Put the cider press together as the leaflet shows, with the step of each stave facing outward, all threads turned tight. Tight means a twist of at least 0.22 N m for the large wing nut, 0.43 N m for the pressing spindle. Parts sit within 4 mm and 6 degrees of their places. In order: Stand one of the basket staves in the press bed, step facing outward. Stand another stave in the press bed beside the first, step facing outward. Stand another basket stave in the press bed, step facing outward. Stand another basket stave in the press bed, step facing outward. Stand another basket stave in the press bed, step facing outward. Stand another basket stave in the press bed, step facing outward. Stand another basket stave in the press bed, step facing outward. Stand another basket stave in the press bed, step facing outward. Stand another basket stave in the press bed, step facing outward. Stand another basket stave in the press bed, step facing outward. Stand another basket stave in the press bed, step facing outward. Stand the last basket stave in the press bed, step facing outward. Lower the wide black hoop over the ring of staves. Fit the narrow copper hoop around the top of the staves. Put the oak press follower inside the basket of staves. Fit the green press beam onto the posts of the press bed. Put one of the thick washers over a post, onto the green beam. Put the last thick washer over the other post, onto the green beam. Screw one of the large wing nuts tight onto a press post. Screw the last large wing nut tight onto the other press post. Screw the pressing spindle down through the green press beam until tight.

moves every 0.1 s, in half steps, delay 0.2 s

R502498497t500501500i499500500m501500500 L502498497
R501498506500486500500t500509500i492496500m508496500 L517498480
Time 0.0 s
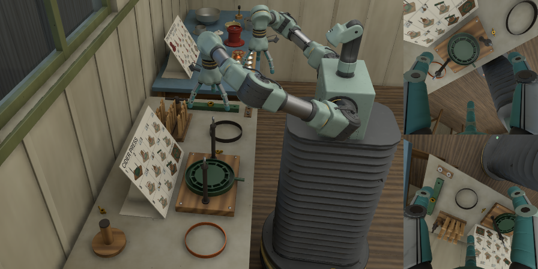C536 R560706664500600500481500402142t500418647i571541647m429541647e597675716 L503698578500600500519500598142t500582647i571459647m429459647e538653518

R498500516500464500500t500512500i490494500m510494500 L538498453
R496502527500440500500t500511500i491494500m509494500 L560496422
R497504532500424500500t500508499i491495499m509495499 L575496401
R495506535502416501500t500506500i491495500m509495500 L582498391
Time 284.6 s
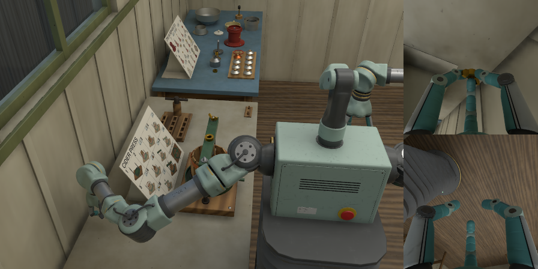C536 R633715542499600498589502545048t500468646i528516647m472516647e696649511 L400773508497597524433516428011t500517646i512492646m491496645e448715440

L506388502502508501500e480448491
L512374504502512501500
L515364506502520501500t500487494m507503496
L518364505502522501500
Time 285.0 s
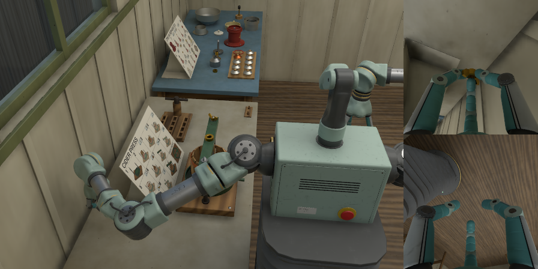C536 R633715542499600498589502545048t500468646i528516647m472516647e696649511 L400760508497597525431516430011t500517646i512493646m492496645e446710438

L526366508503526500500e479432502
L535372513503526500500
L557388523504530501500
L582412533503530502500
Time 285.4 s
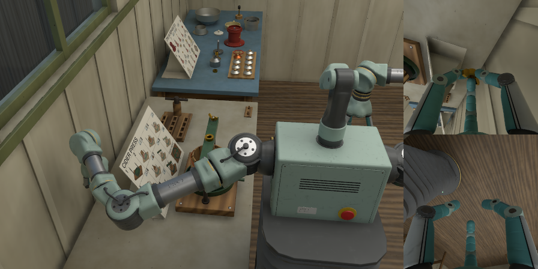C536 R633715542499600498589502545048t500468646i528516647m472516647e696648511 L404737509500597526422516440011t500517646i512493646m492496645e442697437

L605444542504530501500i487517489m506502497
L619470547503526500500e495504518
L624488550503526500500e495518528
L625494551503526500500e492518539
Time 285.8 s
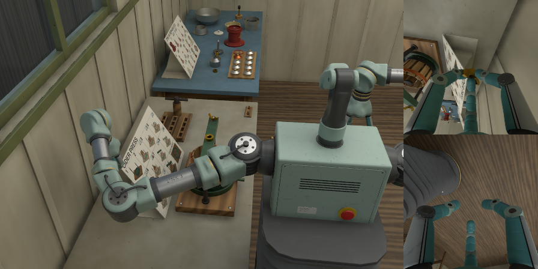C536 R633715542499600498589502545048t500468646i528516647m472516647e696648511 L418722516504596528412516455011t500518646i512493646m492496645e440690437

L624494550504526501500e492514543
L624494550503526500500e489508551
L625494551504524498500
L625494551504524498500t500486493m505502497
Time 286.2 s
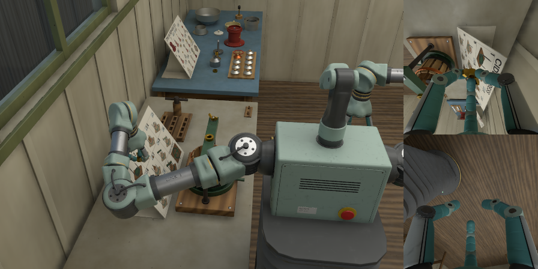C536 R633715542499600498589502545048t500468646i528516647m472516647e696648511 L440722525508596528406516470011t500518646i512493646m492496645e439693443

L625494551506524499500
L624494550506526499500
L624494550504526498500i486516489m504502498e488472587
L624494550504526498500e493460600
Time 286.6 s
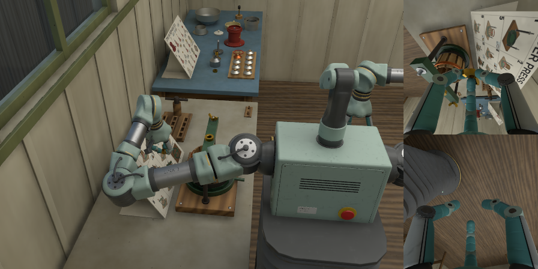C536 R633715542499600498589502545048t500468646i528516647m472516647e696648511 L462721535512595529403517484011t500518646i512493646m492496645e437692454

L625494551504524498500e495448604
L625494551504524498500
L625494551504524498500
L625494551504526498500
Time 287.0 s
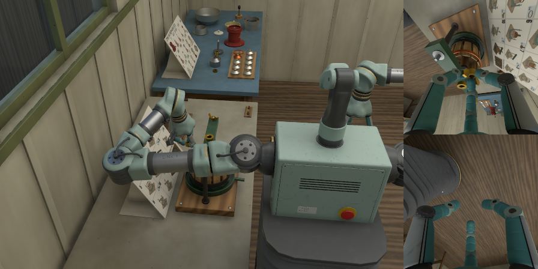C536 R633715542499600498589502545048t500468646i528516647m472516647e696648511 L484721544517594528402518500011t500518646i512493646m492496645e435686470

L625494551504526498500
L625494551504526498500
L625494551504524498500
L626494554505524496500
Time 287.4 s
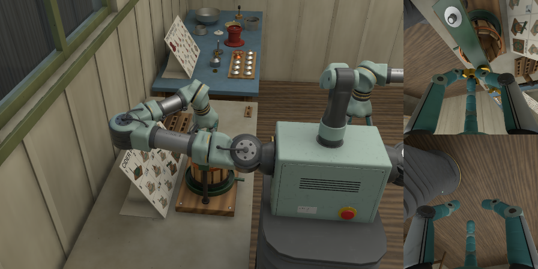C536 R633715542499600498589502545048t500468646i528516647m472516647e696648511 L506720553521594527403518515011t500518646i512493646m492496645e438669490

L626494554505526496500e581438621
L626494554503526495500
L626494554503526495500m503502499
L624494553503524495500
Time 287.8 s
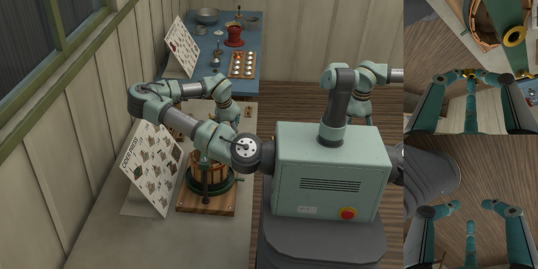C536 R633715542499600498589502545048t500468646i528516647m472516647e696648511 L528720563526593525406518530011t500518646i512493646m492496645e449656512

L616494547504522498500
L600494541504520498500
L565496526
L531496512
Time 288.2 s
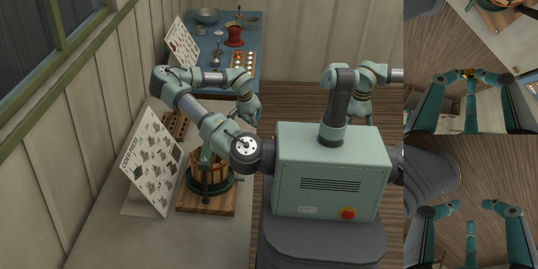C536 R633715542499600498589502545048t500468646i528516647m472516647e696648511 L549720572531593522412519543011t500518646i512493646m492496645e465651530

L507496500501502498500
hold
hold
hold
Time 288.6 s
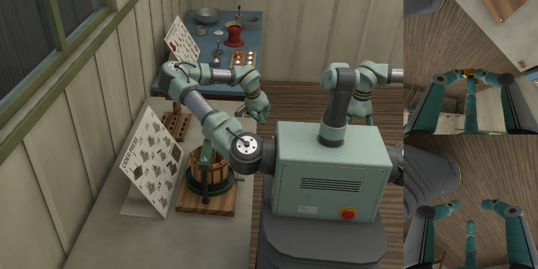C536 R634715542498600498589502545048t500468646i528516647m472516647e696648511 L555719574532592521414519547011t500518646i512493646m492496645e472650536

B501498503
B503496508
B505492515
B507489522
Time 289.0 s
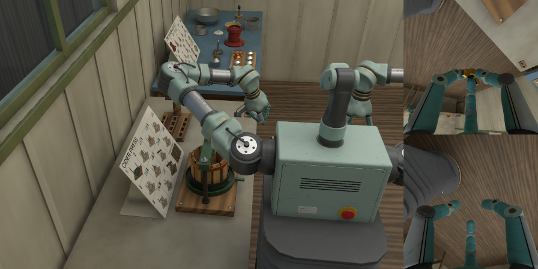C536 R633715542499600498589502546048t500468646i528516647m472516647e697648511 L555719574532592522414519547011t500518646i512493646m492496645e472650536

B510485528
B512482534
B514479540
Lt501485493m502502498 B516476546
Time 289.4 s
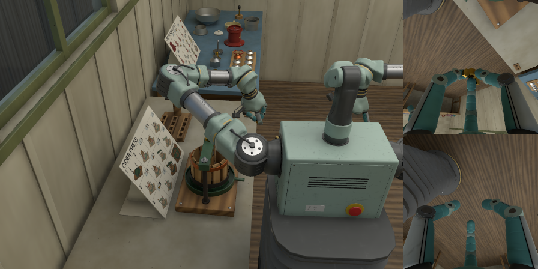C536 R632715549499600498586502552048t500468646i528516647m472516647e697648521 L551719575531592524411519541011t500518646i512493646m492496645e472650531

B518473551
B520471556
B522469561
B524466566
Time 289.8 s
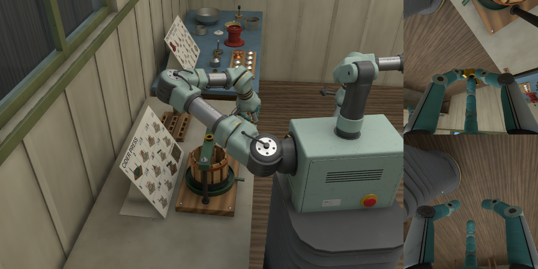C536 R629715561499600497578502563048t500468646i528516647m472516647e697648541 L545720576527592528406519528011t500518646i512493646m491496645e473650522

B526464571
B527462574
B528461577
B530459581
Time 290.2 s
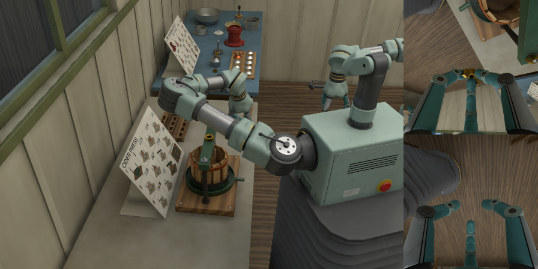C536 R621715577500600497564502577048t500468646i528516647m472516647e692648570 L537719576521592533402519509011t500518646i512493646m491496645e475650510

B531458584
B532457585
B532456586
B533456588
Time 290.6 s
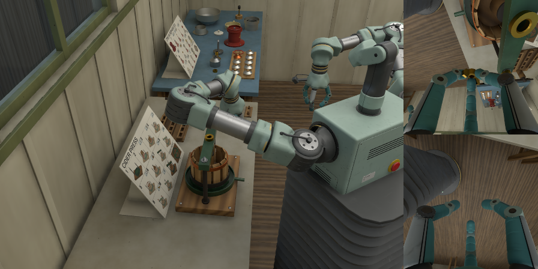C536 R608715594500600497544502590048t500468646i528516647m472516647e679648603 L526719573513592537403519486011t500518646i512493646m491496645e482650495

R501498498 B533455590
B533455590
B533455589
B533456588
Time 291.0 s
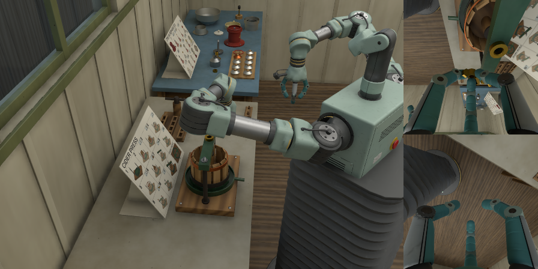C536 R590715609501600497520503598048t500468646i528516647m472516647e656648636 L516719568503592539410519462011t500518646i512493646m491496645e493650481

B533456587
B532457586
B531457584
B530459581
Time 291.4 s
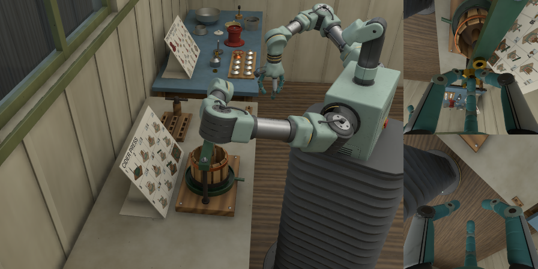C536 R568715619502600498494503600048t500468646i528516647m472516647e626648661 L507719560493592538422519440011t500518646i512493646m491496645e507650470

B529460578
B527462575
B526464571
B524466567
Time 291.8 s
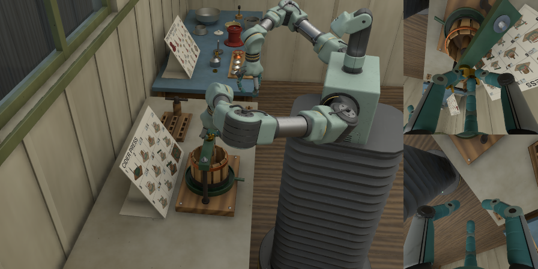C536 R547715623502600498471503596048t500468646i528516647m472516647e592648677 L501719551485592536438519424011t500518646i512493646m491496645e522650463

B522468562
B521470558
B519473552
B517476547
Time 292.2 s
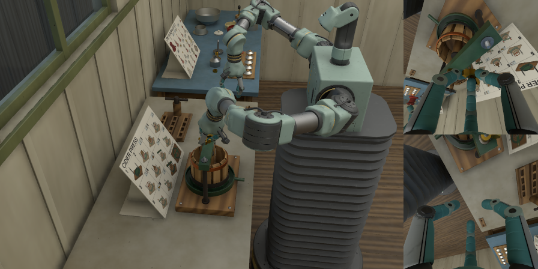C536 R529715622502600498454503589048t500468646i528516647m472516647e563648684 L498720543478592532454519413011t500518646i512493646m491496645e536650460

B514479541
B512482536
B510485529
B508488523
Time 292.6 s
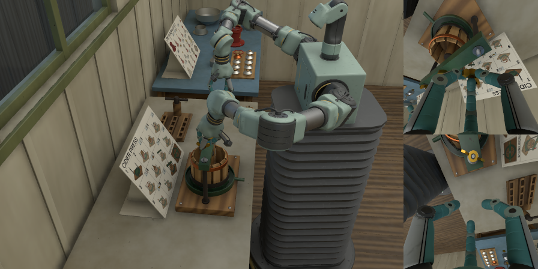C536 R517715619503600499442503582048t500468646i528516647m472516647e541648686 L496720537474592529466519408011t500518646i512493646m491496645e546650460

B506491517
B503494510
hold
hold
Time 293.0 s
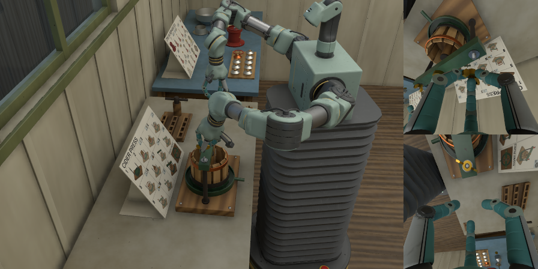C536 R511715617503600499437503578048t500468646i528516647m472516647e530648685 L496719534472592527471519406011t500518646i512493646m491496645e551650460

hold
hold
hold
hold
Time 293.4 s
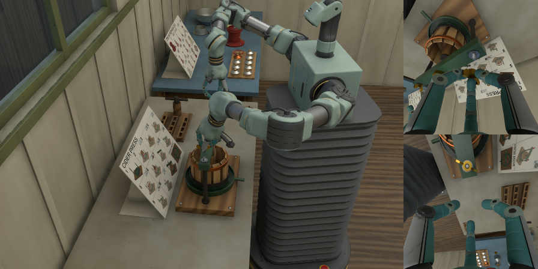C536 R512715617503600499437502578048t500468646i528516647m472516647e529648685 L496719534472592527472519406011t500518646i512493646m491496645e551650461

hold
hold
L504500498
L507514490500496500500
L510530482500492500500
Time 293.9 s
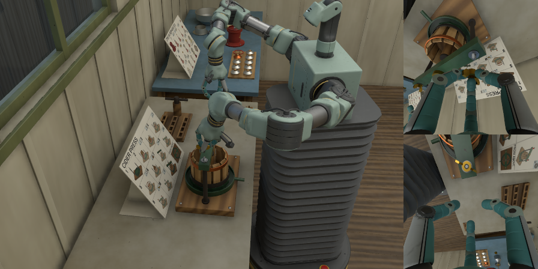C536 R511715617503600499437503578048t500468646i528516647m472516647e529648685 L496720534472592527472519406011t500518646i512493646m491496645e551650461

L509528484
hold
hold
L504498501
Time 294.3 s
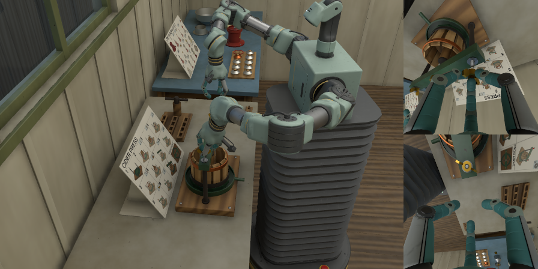C536 R511715617503600499437502578048t500468646i528516647m472516647e529648685 L497724532472592526475519405011t500518646i512493646m491496645e552653459

hold
hold
hold
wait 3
L503498500
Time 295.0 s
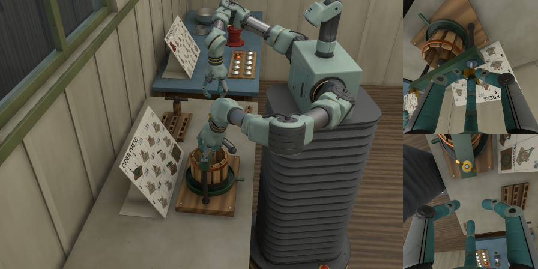C536 R511715617503600499437502578048t500468646i528516647m472516647e529648685 L497724531471592526475519405011t500518646i512493646m491496645e552653459

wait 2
L502502501499500502500
L500506500t501485492
L500512500500500503500
L502514501
L502516501
L503514500
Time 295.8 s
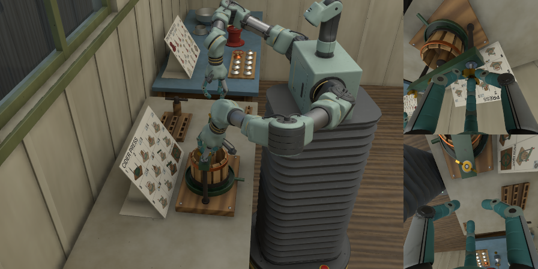C536 R511715617503600499437502578048t500468646i528516647m472516647e529648685 L497726531471592526475519405011t500517646i512493646m491496645e552654459

L503510500
L502504501499504502500e495500504
L501502498499530502500e499490504
L500500497500560500500
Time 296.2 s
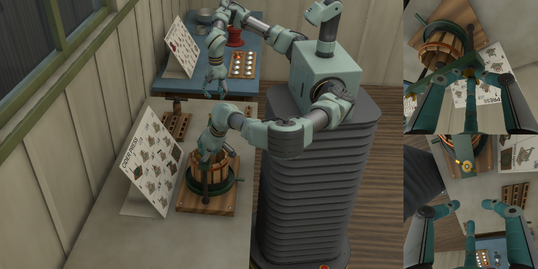C536 R511715617503600499437502578048t500468646i528516647m472516647e529648685 L497728531470592527475519405011t500517646i512492646m491496645e552656459

L499500494500582500500
L496500495500590500500
L496500495500594500500
L497500498500590500500
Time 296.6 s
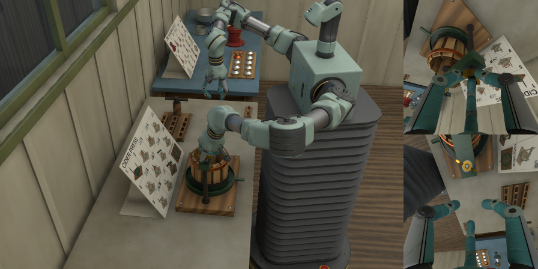C536 R511715617503600499437502578048t500468646i528516647m472516647e529649685 L497728531478592533449519416011t500517646i511492646m490496645e552655458

L497500498500586500500
L498500499500570500500
L498500499500548500500
L500500500500526500500t501486493m505501498
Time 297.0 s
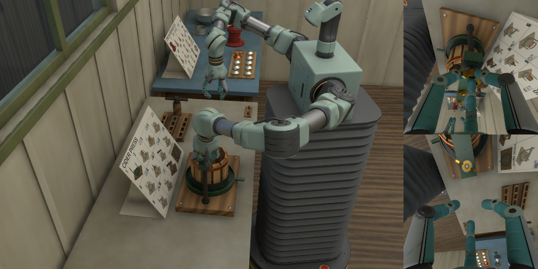C536 R511715617503600499437502578048t500468646i528516647m472516647e529648685 L497728531499592540413519454011t500517646i511492646m490496645e548657461

hold
L503500500
hold
hold
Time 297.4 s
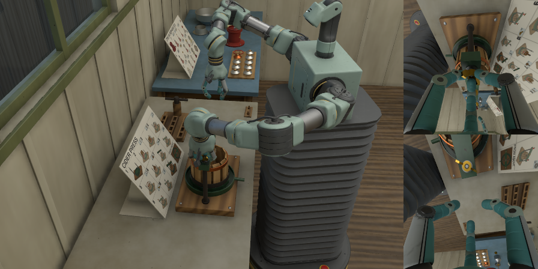C536 R511715617503600499437502578048t500468646i528516647m472516647e529648685 L497728530508592540405519474011t500517646i511492646m490496645e546658464

L514498505488500504500t501490495i490512493m503501499
L523496509477500506500t500497499i497504499m501500500
L528494512468500507500t500501500i501499500m499499500
L528496512468500504500t500500499i502498500m498497500
L522498511466500503500t500499498i503496500m496496501
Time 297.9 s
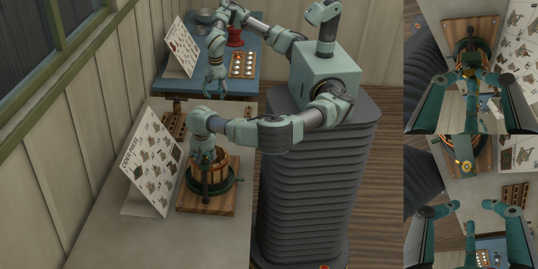C536 R511715617503600499437502578048t500468646i528516647m472516647e529648685 L497728531506594534405515473012t500519646i511493646m490498644e545655465

L513500509465500505500t500498498i506496500m495496501
L505500506465500505500t500505498i514493501m486491502
L504500508469502505500t500514498i519491501m481487502
L507500522478510504500t500515498m484489501
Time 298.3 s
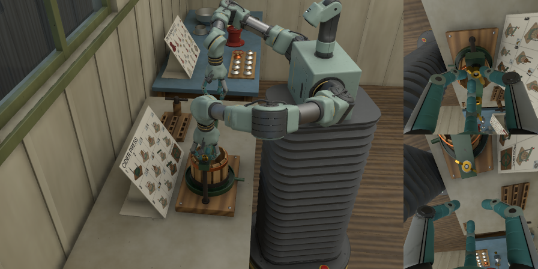C536 R511715617503600499437502578048t500468646i528516647m472516647e529648685 L499728532502599515405506471024t500528648i514490646m487494645e542648471

L515500538489518502500t500508500e474482548
L532500537497524500500t500499501
L549498525500526500500t500496501m498499500
L559498495500528500500
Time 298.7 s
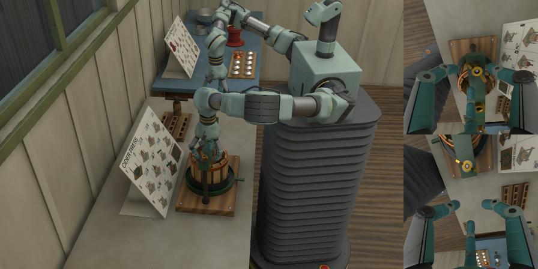C536 R512715617503600499437502578048t500468646i528516647m472516647e529648685 L500729535500600501403500475060t500542646i531482647m469482647e537643480

L558498470500528500500t500496500
L539498444500526500500t500495499
L514498432500526500500t500494499
L482498431500524500500
